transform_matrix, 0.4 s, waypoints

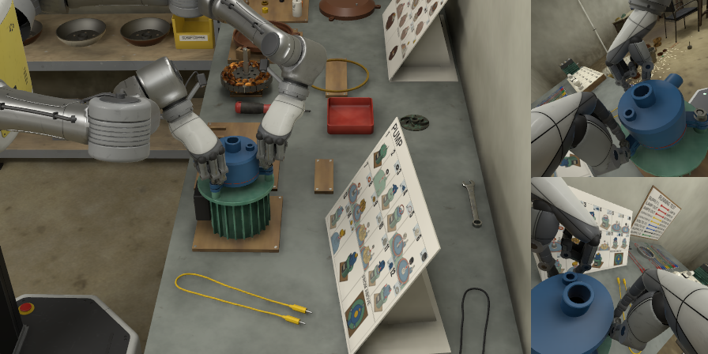R 558 -111 172, 10 8 -99, 63 -78 0, 3, tips 16 37 134, 19 64 135, 7 47 72, -11 44 64. L 668 -50 171, -11 5 -99, 36 93 1, 3, tips 16 -36 133, 18 -64 135, 7 -47 71, -11 -45 62. Base. Camera 798 -1569 1246, -7 80 -59, 100 6 -4
right matrix: 0.770 0.631 0.095 0.558 0.626 -0.776 0.079 -0.111 0.124 -0.001 -0.992 0.172; gripper: 0.003; thumb: 0.016 0.037 0.134; index: 0.019 0.064 0.135; middle: 0.007 0.047 0.072; ring: -0.011 0.044 0.064
left matrix: -0.928 0.355 -0.109 0.668 0.352 0.935 0.050 -0.050 0.119 0.008 -0.993 0.171; gripper: 0.003; thumb: 0.016 -0.036 0.133; index: 0.018 -0.064 0.135; middle: 0.007 -0.047 0.071; ring: -0.011 -0.045 0.062
base: 0.000 0.000 0.000

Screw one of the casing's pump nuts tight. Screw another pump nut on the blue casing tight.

right matrix: 0.173 0.985 0.025 0.557 0.977 -0.175 0.123 -0.111 0.125 0.003 -0.992 0.173; gripper: 0.005; thumb: 0.016 0.034 0.134; index: 0.017 0.068 0.135; middle: 0.007 0.047 0.080; ring: -0.011 0.044 0.071
left matrix: -0.935 -0.338 -0.108 0.666 -0.336 0.941 -0.035 -0.048 0.114 0.003 -0.994 0.172; gripper: 0.001; thumb: 0.016 -0.038 0.132; index: 0.018 -0.063 0.134
